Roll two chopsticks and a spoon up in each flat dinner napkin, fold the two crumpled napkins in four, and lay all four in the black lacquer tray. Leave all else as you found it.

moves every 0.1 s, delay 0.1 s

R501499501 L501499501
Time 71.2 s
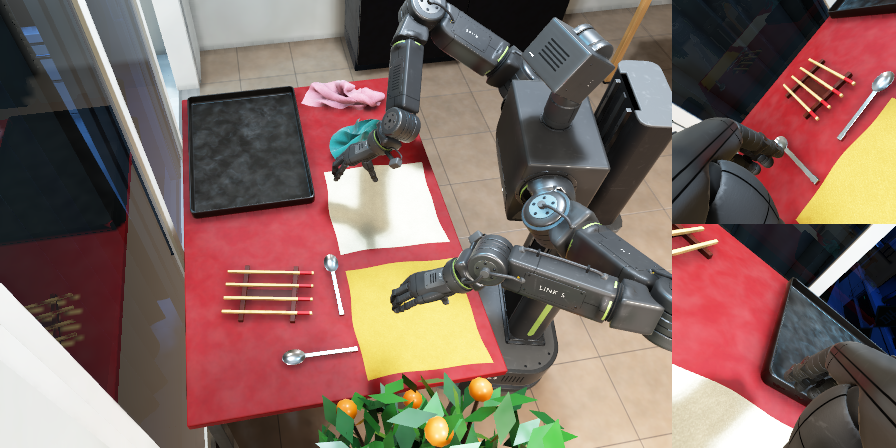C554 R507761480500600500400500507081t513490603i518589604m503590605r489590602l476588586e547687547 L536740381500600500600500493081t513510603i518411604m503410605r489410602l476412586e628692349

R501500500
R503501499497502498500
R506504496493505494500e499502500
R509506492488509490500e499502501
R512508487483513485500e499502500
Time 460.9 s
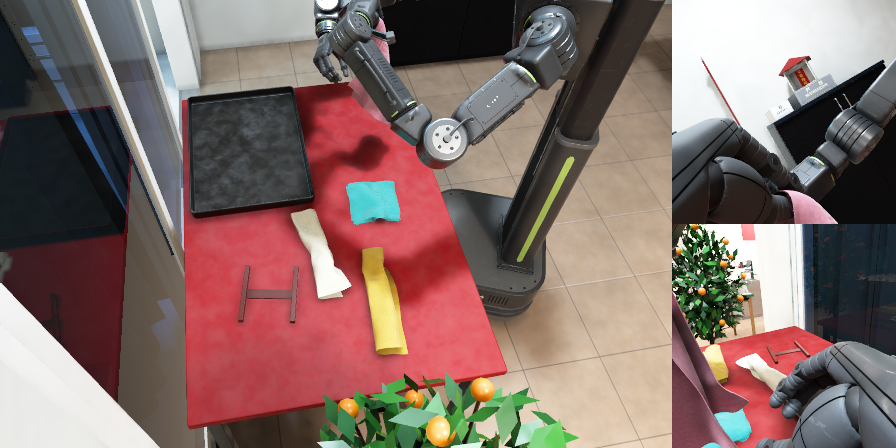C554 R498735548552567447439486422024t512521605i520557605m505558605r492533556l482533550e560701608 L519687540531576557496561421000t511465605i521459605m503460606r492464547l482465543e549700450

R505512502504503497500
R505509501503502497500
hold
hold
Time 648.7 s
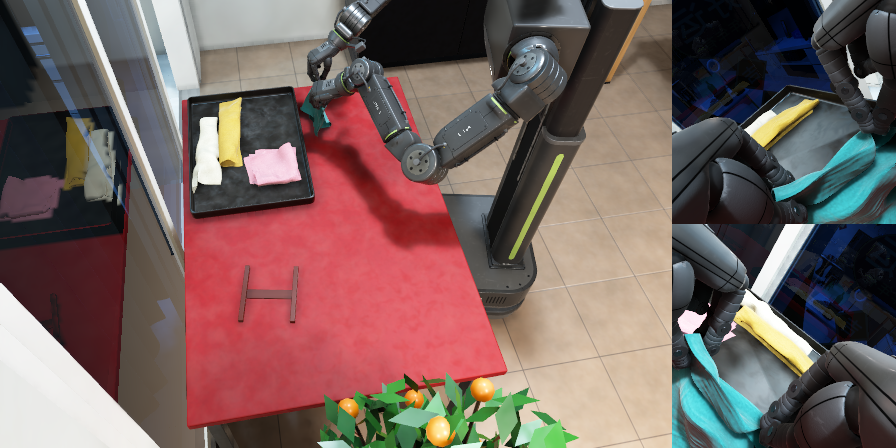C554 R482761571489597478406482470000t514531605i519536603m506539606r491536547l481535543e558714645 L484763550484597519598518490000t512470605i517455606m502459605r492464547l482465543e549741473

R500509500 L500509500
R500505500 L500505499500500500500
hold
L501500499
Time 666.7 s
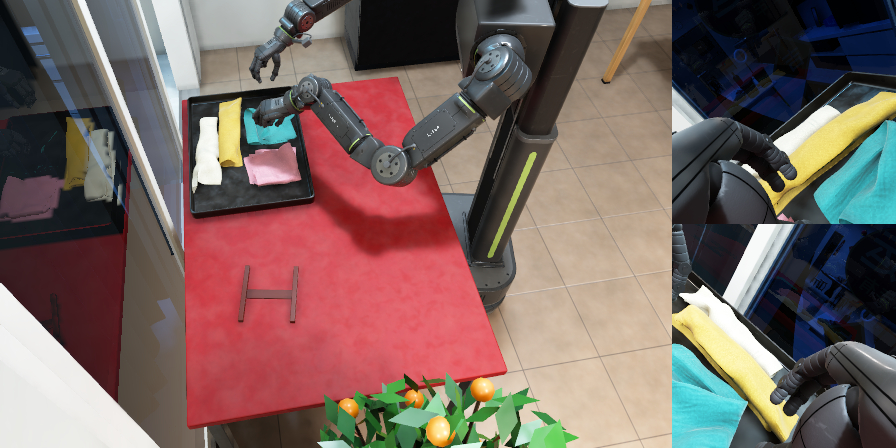C554 R444761579487596475412477458030t512519604i520561605m505561605r491534556l482533550e533711641 L449765535479597515598520503031t513483604i520439605m505439605r492466555l482467550e529738472

R513496517500491499500 L500506515498489496500
R514497516500492499500 L499507514498489496500
R515497515500492499500 L499509514498489495500
R516497515501492499500 L499510513498489496500
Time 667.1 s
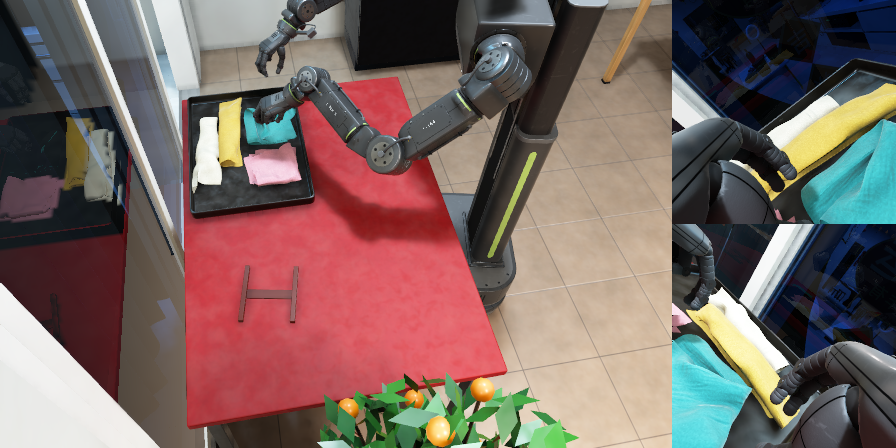C554 R449760585490596474417478449030t512518604i520561605m505561605r491534556l482533550e536711645 L448767540483598510598516516031t513483604i520439605m505439605r492466555l482467550e527739482

R517498514501492499500 L499510512499489496500
R517498513500492499500 L499510511499489496500
R517498512500492499500 L499511510499490496500
R518499511500492500500e510498510 L499512509499490496500
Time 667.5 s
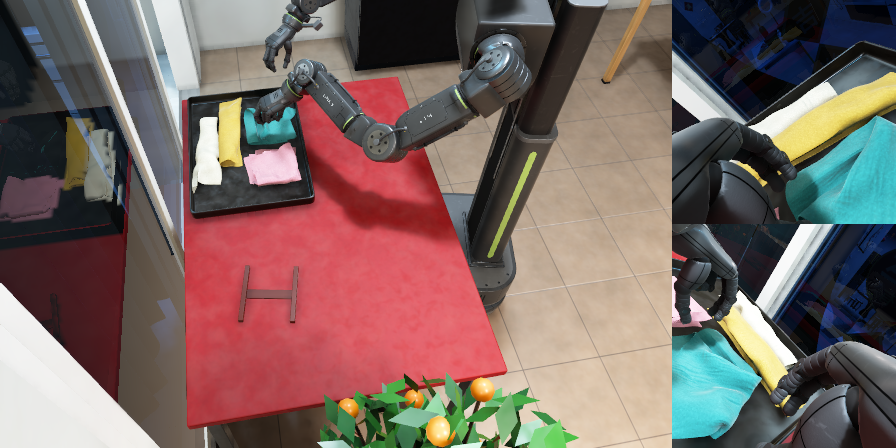C554 R454760590494596474422479441030t512518604i520561605m505561605r491534556l482533550e541711649 L448771544487599506595511528031t513483604i520439605m505439605r492466555l482467550e526738491

R519499510500493500500 L499512508500491497500e494491520
R519499509500494500500 L499511507500491497500e493489516
R518499508500495500500 L499509505500493498500e492488513
R516499506500495500500 L500509504500494498500e494490512
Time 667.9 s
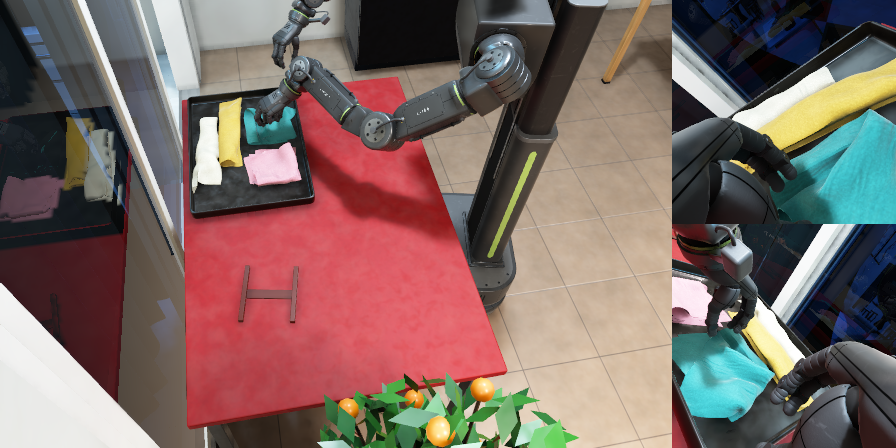C554 R460760594496596473427479435030t512518604i520561605m505561605r491534556l482533550e545710653 L447775547491599505592507539031t513483604i520439605m505439605r492466555l482467550e524735497

R513499504 L500506503500495498500
R510499503500497499500 L501505502
L501502501500498499500
hold
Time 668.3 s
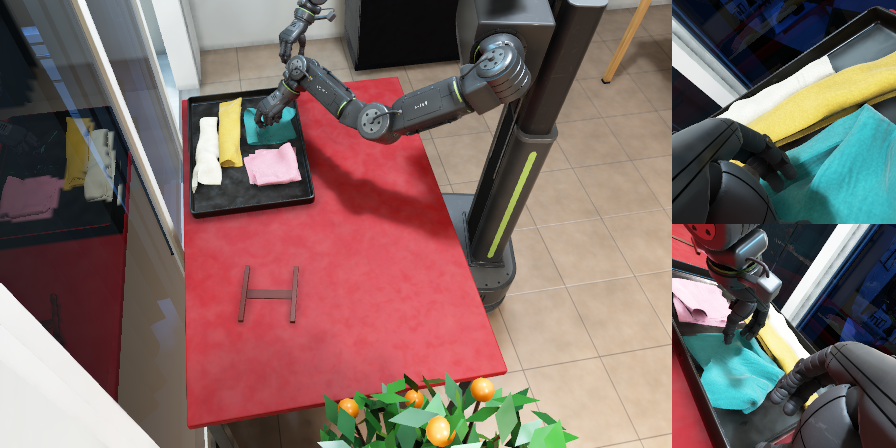C554 R464760596497596473430479432030t512518604i520561605m505561605r491534556l482533550e547710655 L447778548493600504590505544031t513483604i520439605m505439605r492466555l482467550e523733500

hold
hold
L502502499
L502505499
L502508499
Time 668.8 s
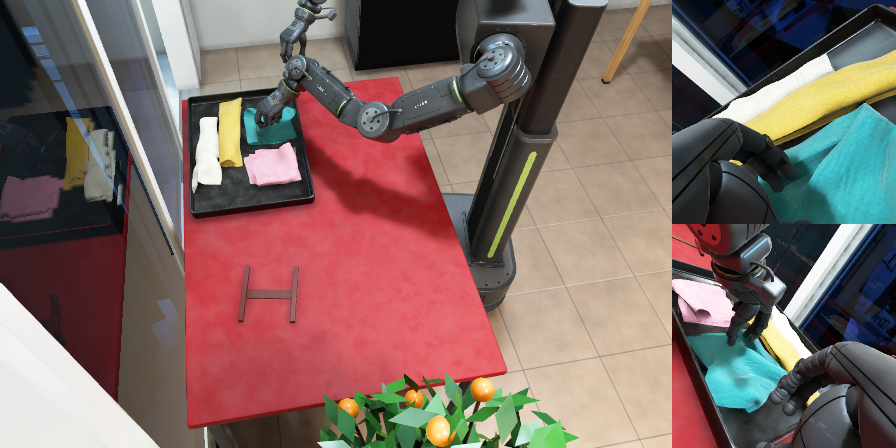C554 R465760596498596473430479432030t512518604i520561605m505561605r491534556l482533550e547710655 L447778548493600504590505544031t513483604i520439605m505439605r492466555l482467550e523733500

L502509499
L503509499
L503508499
L502506499
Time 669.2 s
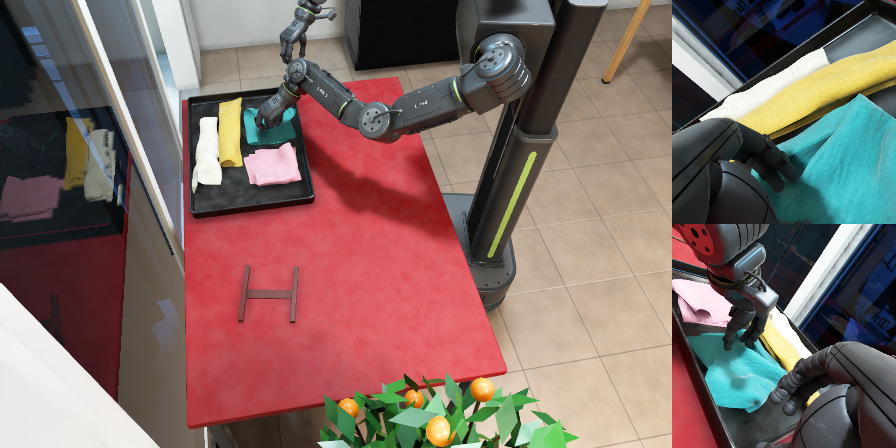C554 R465760596498596473430479432030t512518604i520561605m505561605r491534556l482533550e547710655 L448782548493600504590505544031t513483604i520439605m505439605r492466555l482467550e524734501

L502505499
hold
hold
hold
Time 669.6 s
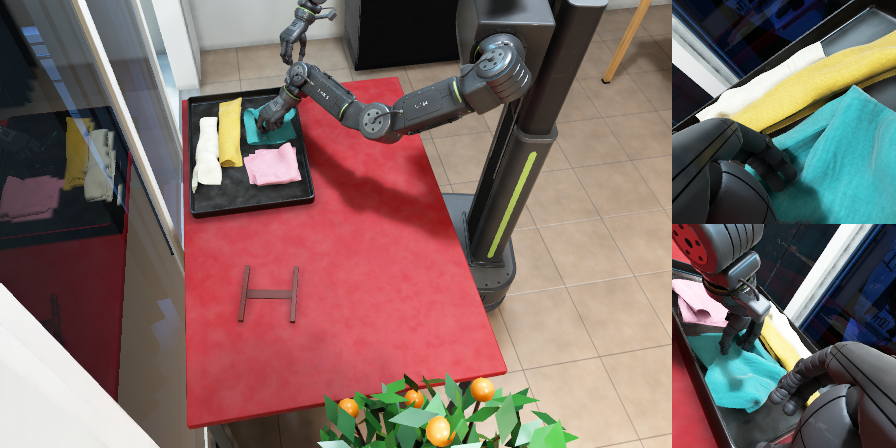C554 R465760596498596473430479432030t512518604i520561605m505561605r491534556l482533550e547710655 L448784548493600504590505544031t513483604i520439605m505439605r492466555l482467550e524735501

L500500499t500497500i500502500m500503500
Lt500495500i500504500m500505500e496496500
L499500499t500495500i500504500
L499500498t500495500i500504500m500505500e494493498
L499500497t500496500i500504500m500505500
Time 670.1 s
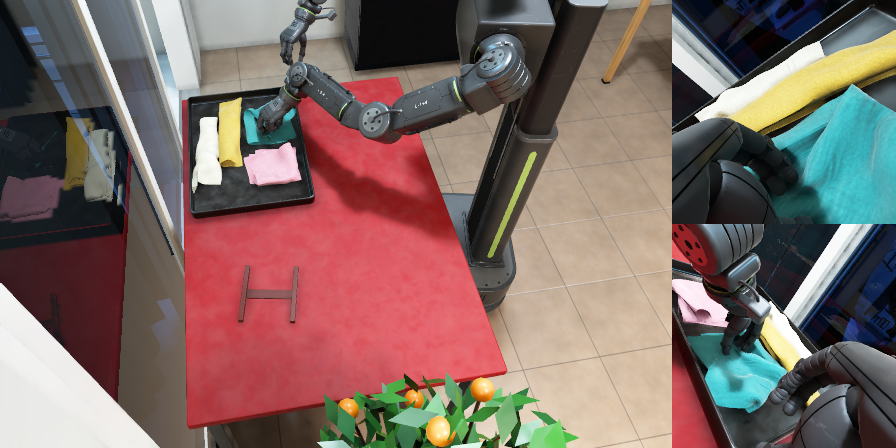C554 R465760596498596473430479432030t512518604i520561605m505561605r491534556l482533550e547710655 L448784549493600504590505544023t513478604i520442605m505444605r492466555l482467550e523733500

L498499497t500496500i500504500m500505500
L498499497t500496500i500504500m500505500
L498499498t500496500i500505500m500505500
L499499498t500496500i500505500m500505500
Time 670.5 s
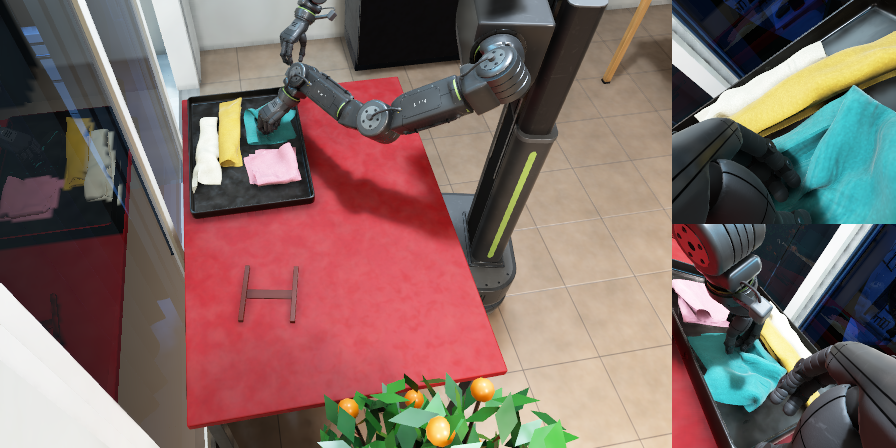C554 R465760596498596473430479432030t512518604i520561605m505561605r491534556l482533550e547710655 L447784548493600504590505544013t513474605i520447605m505450605r492466555l482467550e523732500

L499499498t500495500i500505500m500505500
L499499498t500495500i500505500m500505500
L499500498t500495500i500505500m500505500
Lt500495500i500505500m500505500
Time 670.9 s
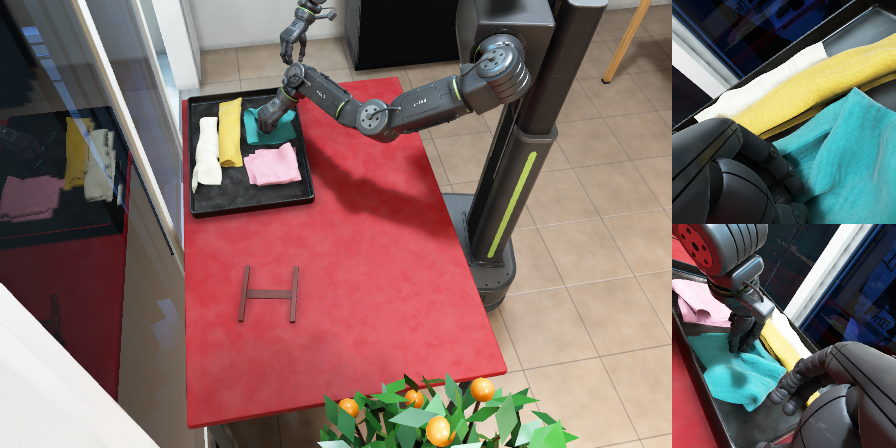C554 R465760596498596473430479432030t512518604i520561605m505561605r491534556l482533550e547710655 L446784548493600504590505544002t513469605i520453606m505456606r492466555l482467550e522732500

Lt500495500i500506500m500505500
L501499499t500494500i500506499m500504500
Lt500493499i500505498
Li499503499m500502499
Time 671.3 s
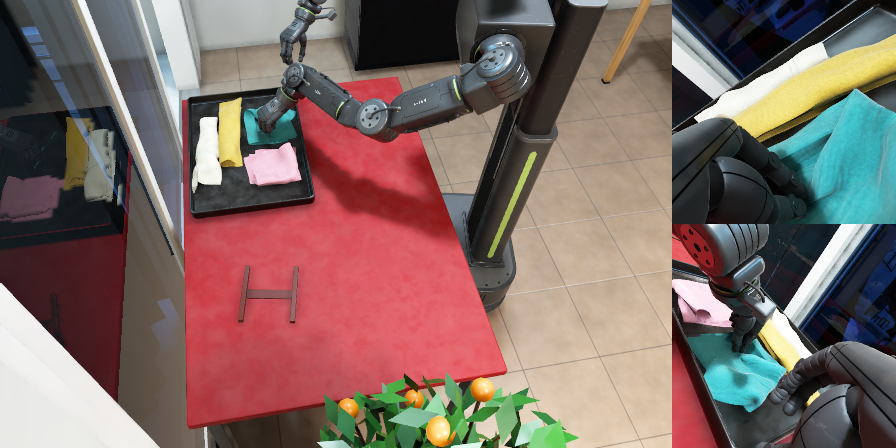C554 R465759596498596473430479432030t512518604i520561605m505561605r491534556l482533550e547710655 L446784547493600504590505544000t513466606i521459605m505460606r492466555l482467550e522732500

Lt500490496i498505498m500505497r500500499l500500499
Lt501487495i497507498m499507496r500500497l500500498
hold
Ll501500498
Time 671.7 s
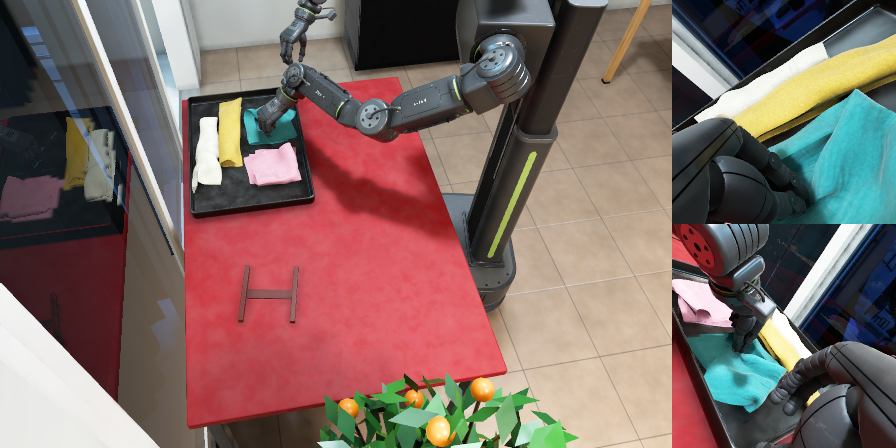C554 R465760596498596473430479432030t512518604i520561605m505561605r491534556l482533550e547710655 L446784547493600504590505544000t513464605i520459605m504461606r492466553l482467548e522732500

Lr500500498l501499498
Lm501505497r500500498
L500498498500501501500r499500498l500500498
L499496497500503501500r499500498l500500498
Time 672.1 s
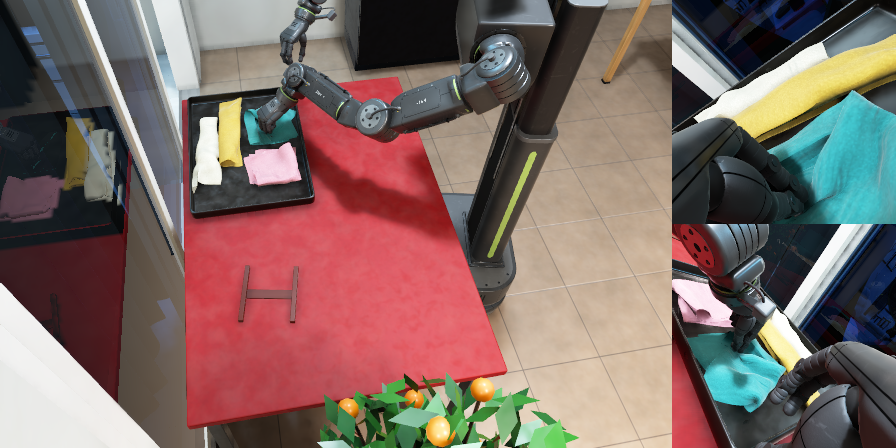C554 R465760596498596473430479432030t512518604i520561605m505561605r491534556l482533550e547710655 L446784547493600504590505544000t513463605i520460605m505463605r492466551l483466546e522732500

L498493496500506502500r500500498
L498492496499507502500r500499498l500500498
L498492496499507502500l500499498
L498493496499505502500r500499499
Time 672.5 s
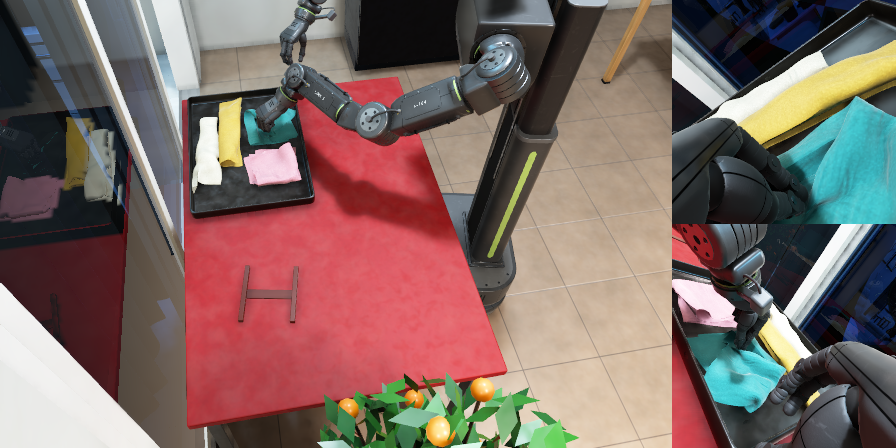C554 R465760596498596473430479432030t512518604i520561605m505561605r491534556l482533550e547710655 L444782546491600503592507537000t513464605i520460605m505463605r492465548l482466544e522732497

L498494497500504501500r500499499
L499496498500503501500l500499500
hold
L500498499t499499500i500498501m500496501r500500501l500500501
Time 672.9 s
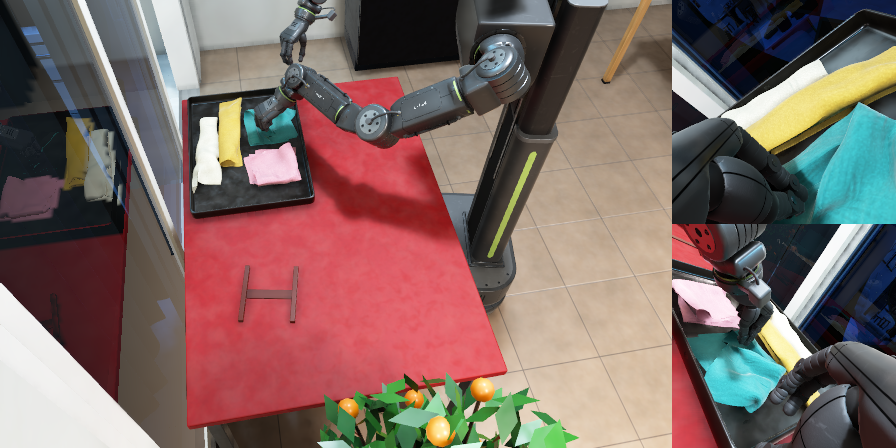C554 R465760596498596473430479432030t512518604i520561605m505561605r491534556l482533550e547710655 L444780546490599503594509533000t513464605i520460605m505463605r492465547l482465543e522732495

Lt499500500m500495501r500501503l501501503
Lt499500499r500501505l501502504
Lr500501505l500501505
Lt499499499r500501504
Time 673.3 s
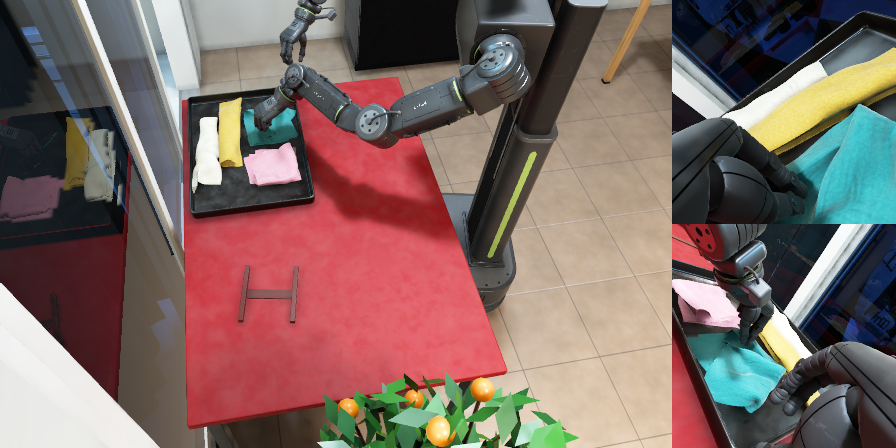C554 R465760596498596473430479432030t512518604i520561605m505561605r491534556l482533550e547710655 L443780546490599503594509533000t513464605i520457606m505459605r492466552l482467547e522732495

Lt499497499i500502499m499500500l500500502
Lt500496499
Lr500500499l500500499
Lt500497499
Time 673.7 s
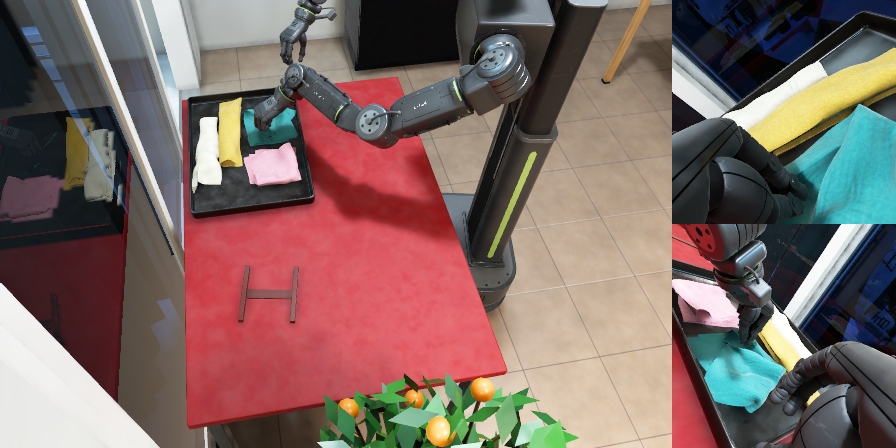C554 R465760596498596473430479432030t512518604i520561605m505561605r491534556l482533550e547710655 L443780546490599503594509533000t513464604i520459605m505459605r492466553l482467548e522732495

Lm501500500
Li500499500
Ll501500500
hold
Lt499497499r500500501
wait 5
Lt499498499m499499500
hold
hold
Lt499496498m500501500r500499499
Lr500499498l500500499
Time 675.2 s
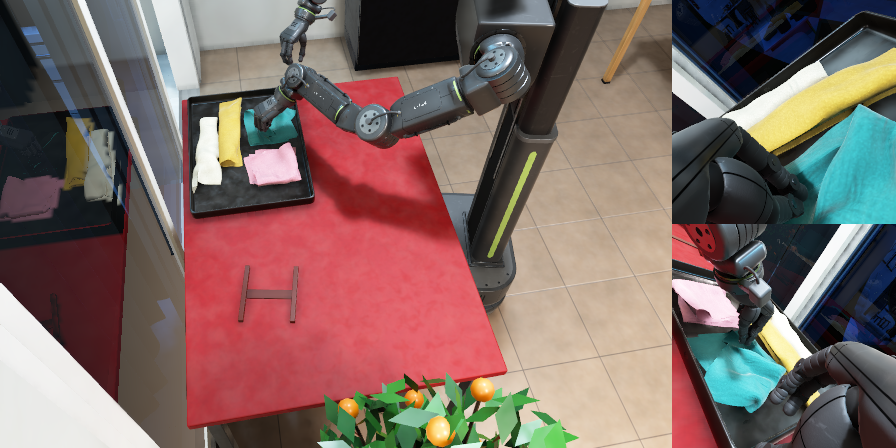C554 R465760596498596473430479432030t512518604i520561605m505561605r491534556l482533550e547710655 L443780546490599503594509533000t512464604i520459605m504459605r492466553l482467548e522732495

Lt500496498r500500498
L502496499500498500500t500500499i501496501m500497501r500500499
L502493500500496500500t499510500i502488501m500487501r500500502l500500501
L502490502500492500500t499518500i502481501m500485500l500501502
L502491505500489500500t500518501i501483501m501483500l500501502
L503494508500487501500i500488499r499500502
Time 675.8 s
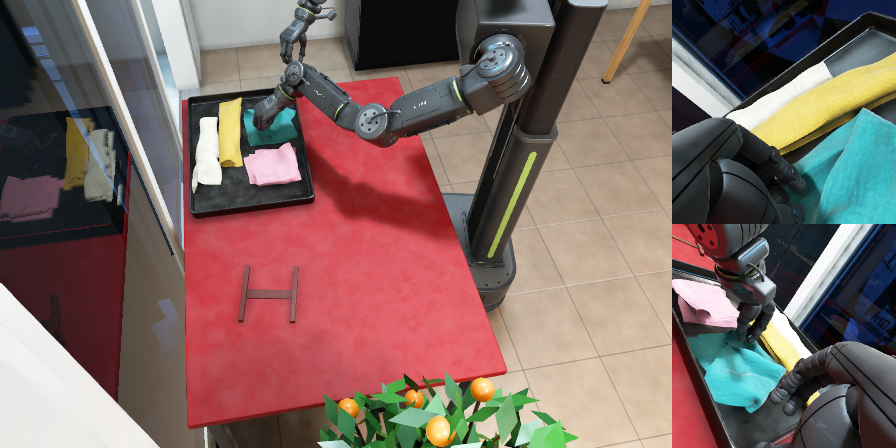C554 R465760596498596473430479432030t512518604i520561605m505561605r491534556l482533550e547710655 L444778546490599503592509539017t512476604i522446606m504447605r492466554l482467549e521731498

L503497510499488501500t500505500i499495499l500500501e497489524
L504499513498490502500t500501500i499498499r500500501e494482523
L503499511497491502500e491475521
L503499508497492502500i499500500e492476520
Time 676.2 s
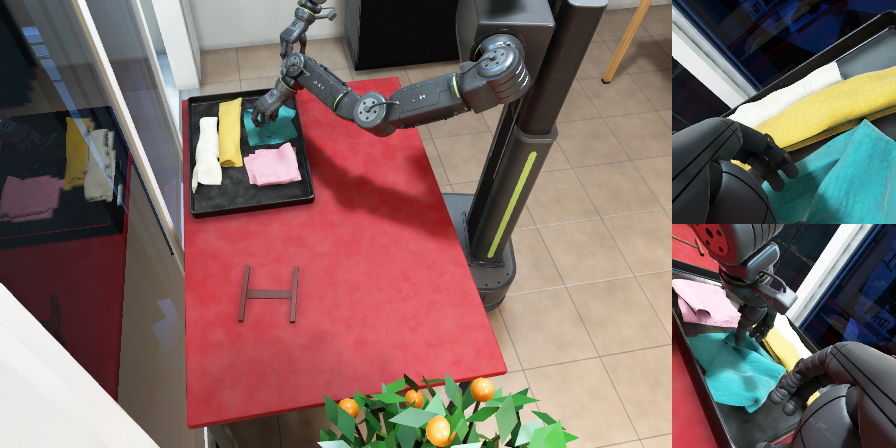C554 R465760596498596473430479432030t512518604i520561605m505561605r491534556l482533550e547710655 L444777550488599500585510551033t512484604i521438606m505439606r492466556l482467550e520726505

L502499506498493502500t501499501i499501500e495481520
L502502505499495501500e499488518
L502506502t501499500e501494514
L501509500e502498510
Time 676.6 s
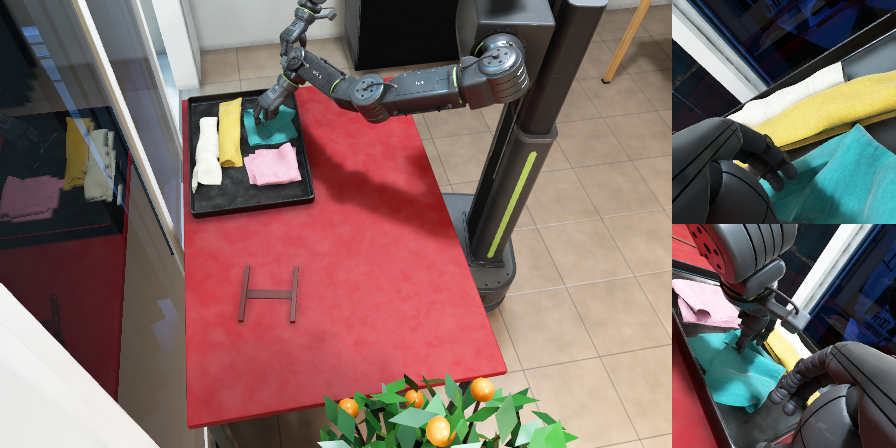C554 R465760596498596473430479432030t512518604i520561605m505561605r491534556l482533550e547710655 L445778553486599496581514557032t513483605i520439606m505438606r492466556l482467550e519721511

L501511498e502500508
L501511499e503500509
L502509499e502499508
L502506499
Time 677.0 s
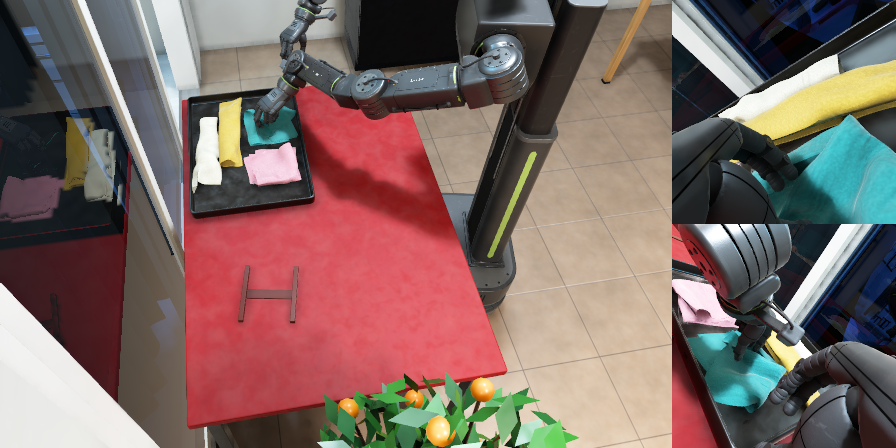C554 R464760596498596473430479432030t512518604i520561605m505561605r491534556l482533550e547710655 L444782553486599496581513557031t513482604i520439606m505438606r492466556l482467550e519721513

L502504499
L501502498
hold
hold
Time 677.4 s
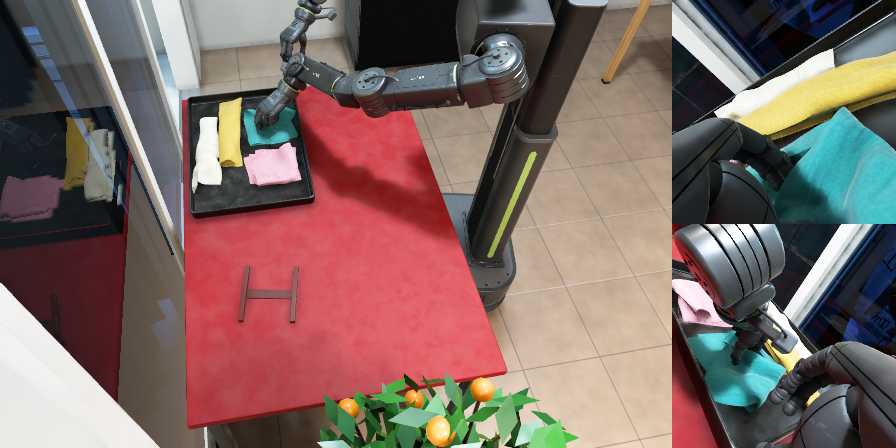C554 R465759596498596473430479432030t512518604i520561605m505561605r491534556l482533550e547710655 L445783553486599496581513557031t513482604i520439606m505438606r492466556l482467550e519721513

L501501498t500499500i500502500m500502500
L500501498t500495500i500506500m500506500
L499501497
L498501497i500506500m500506500
Lt500496500i500506500m500506500
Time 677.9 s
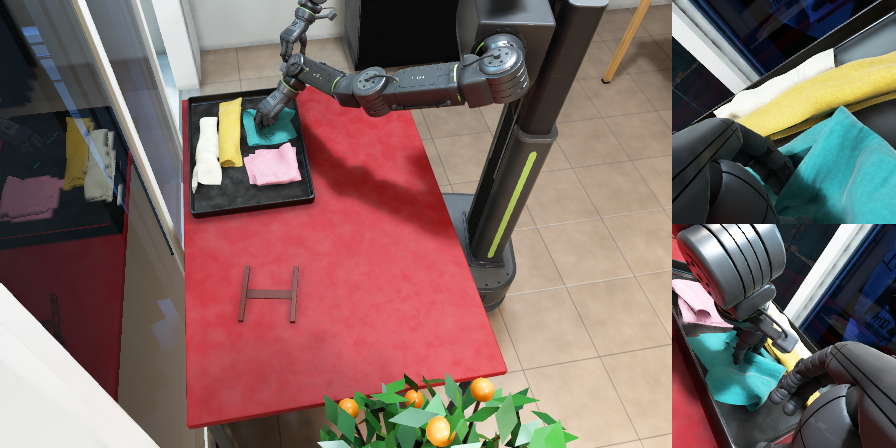C554 R465759596498596473430479432030t512518604i520561605m505561605r491534556l482533550e547710655 L444784553486599497581513557021t513479604i520445606m505445606r492466556l482467550e520721514

L499500497t500496500i500506500m500506500
L499500497t500496500i500506500m500506500
L499500496t500495500i500506500m500506500
L499500496t499495500i500507500m500506500
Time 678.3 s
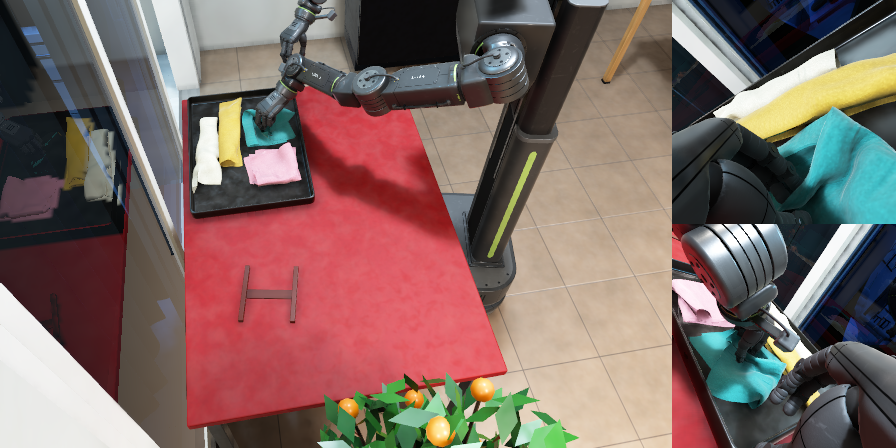C554 R465760596498596473430479432030t512518604i520561605m505561605r491534556l482533550e547710655 L443784552486599497581513557011t513475605i520452606m505452606r492466556l482467550e520721514

L499500496t499495500i500507499m500506499
L499500497t499494500i500508498m500507499
Lt500494499m500506499
L500500498t500493500m500505500
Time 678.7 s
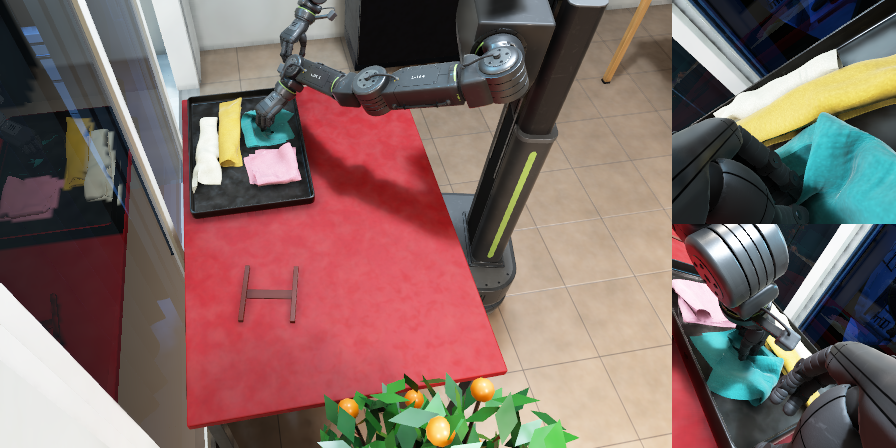C554 R465759596498596473430479432030t512518604i520561605m505561605r491534556l482533550e547710655 L443784551486599497581513557000t513472605i521460605m505458606r492466556l482467550e520720515

Lt500495499m500503499
Lt501491498i498504499m500504498r500500499
Lt501485495i497506497m499507496r500500497l500500498
Lt501483494i496507497m499508496l501500498
hold
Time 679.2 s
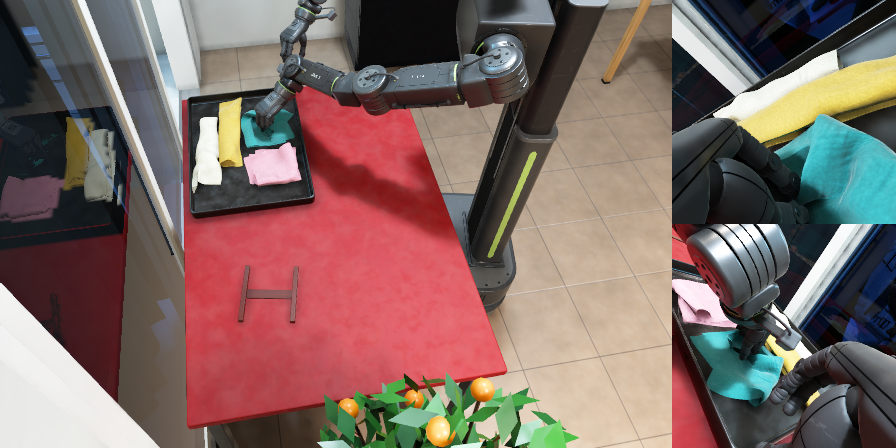C554 R465760596498596473430479432030t512518604i520561605m505561605r491534556l482533550e547710655 L442784551486599497581513557000t512471605i521460605m506459606r492466554l482467549e520720515

Lr500500498l501499498
Lr500500498
Lr500500498l500500498
Lr500500498l500500498
Lr500500498
L501499498500502500500r500500498l500500498
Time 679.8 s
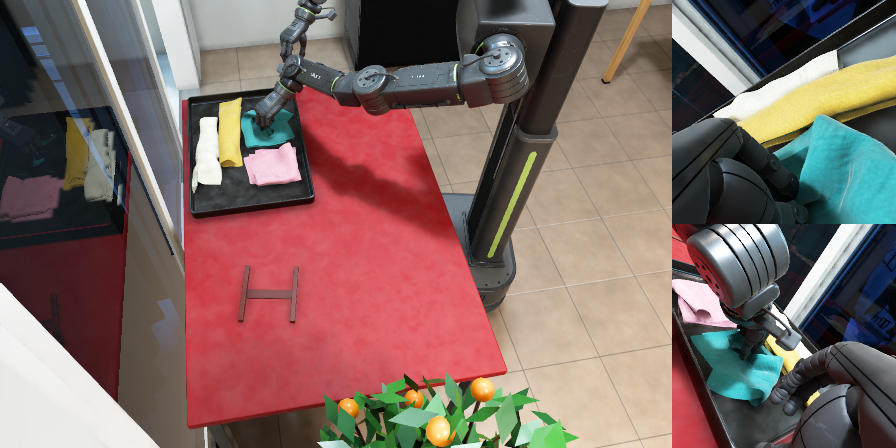C554 R465759596498596473430479432030t512518604i520561605m505561605r491534556l482533550e547710655 L442784551486599496581513557000t512471605i519460605m507459606r492466550l482467545e520720515

L501498497500504501500r500499498l500499498
L499497496500507501500
L498496495501508501500
L497494495501510500500r499499499l500499499
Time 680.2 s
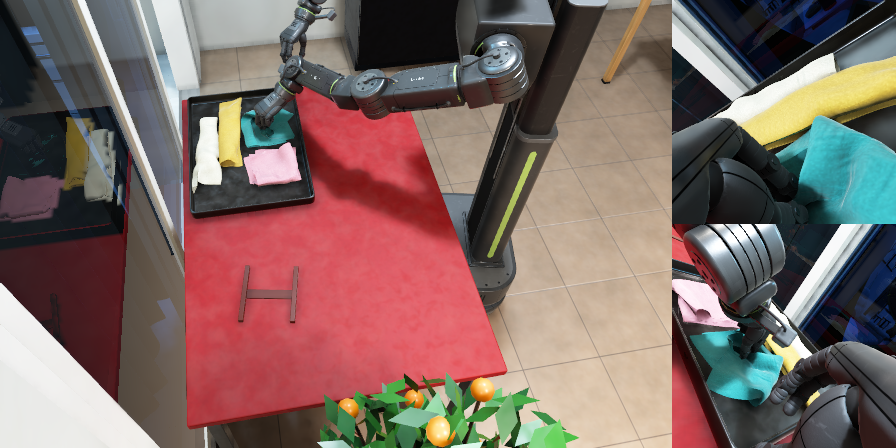C554 R464760596498596473430479432030t512518604i520561605m505561605r491534556l482533550e547710655 L442783551485599497584514552000t512471605i519459605m507459606r492465548l482466543e518721510

L498494495501510500500
L498494496501510500500
L499495497501508501500r500499499
L499495497501507501500
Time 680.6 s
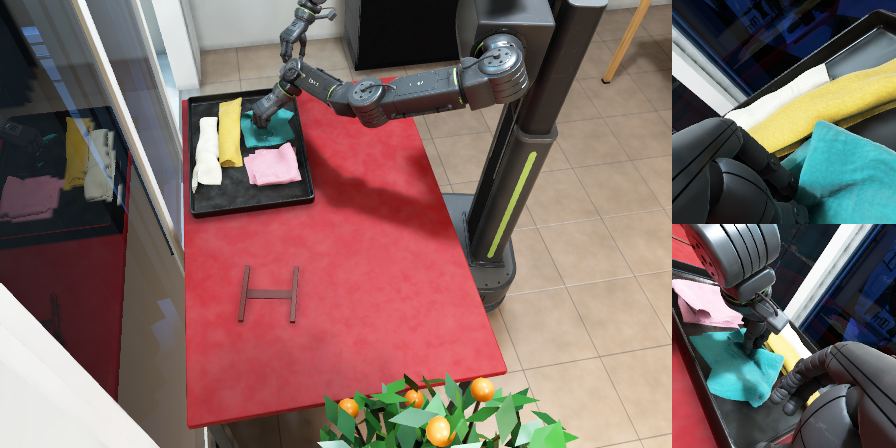C554 R465759596498596473430479432030t512518604i520561605m505561605r491534556l482533550e547710655 L440782550485599500590514542000t512471605i519459605m507459606r491464547l482465543e517721503

L499496497500506500500
L499496497500505500500
hold
L500498498501502500500
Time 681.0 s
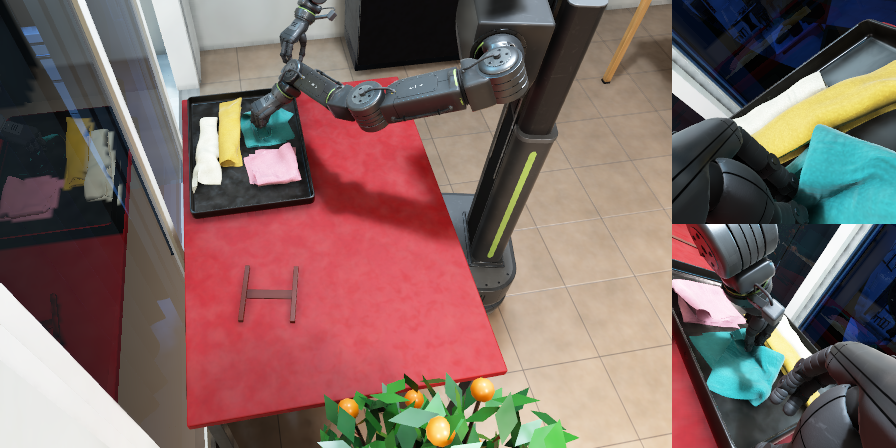C554 R465760596498596473430479432030t512518604i520561605m505561605r491534556l482533550e547710655 L440780549485599501592514537000t512471605i519459605m507459606r492464547l482465542e516721500

L501499499
hold
hold
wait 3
L502499498
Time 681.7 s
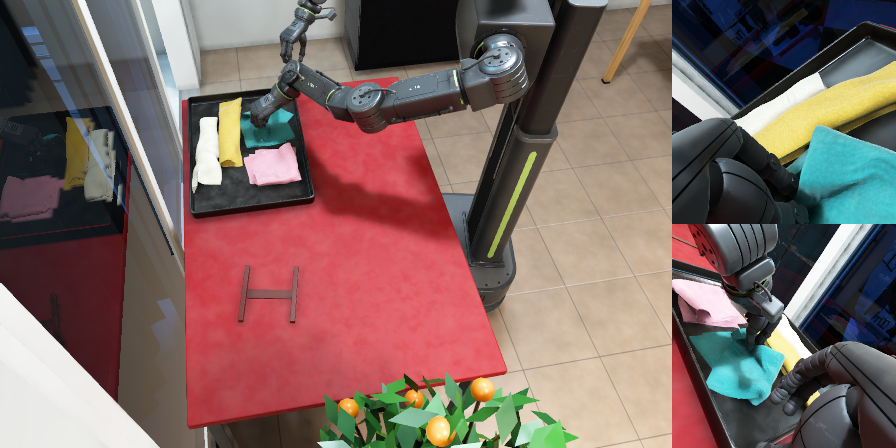C554 R465760596498596473430479432030t512518604i520561605m505561605r491534556l482533550e547710655 L440780549485599502592513536000t512471605i519459605m507459606r492464547l482465542e516721500

hold
hold
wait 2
L500499498500502500500
L498498497500504501500
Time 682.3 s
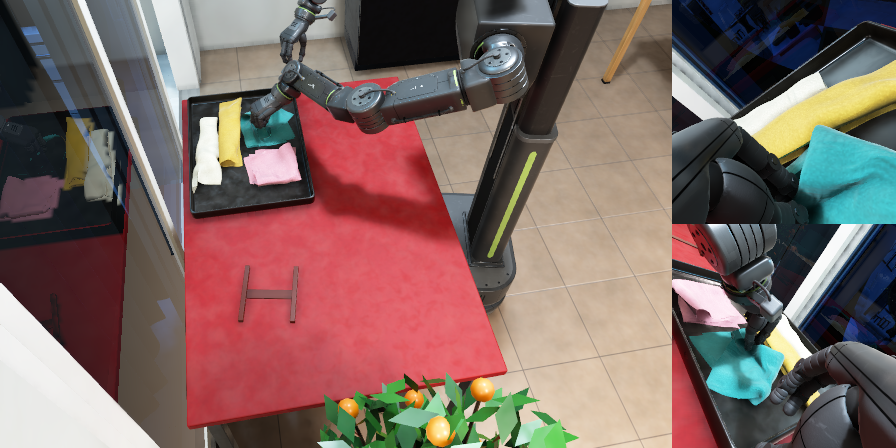C554 R465760596498596473430479432030t512518604i520561605m505561605r491534556l482533550e547710655 L440780549485599502592513536000t512471605i519459605m507459606r492464547l482465542e516721499

L497497496500507501500
L495496495501510501500
L494497494502513500500
L492497492502514500500
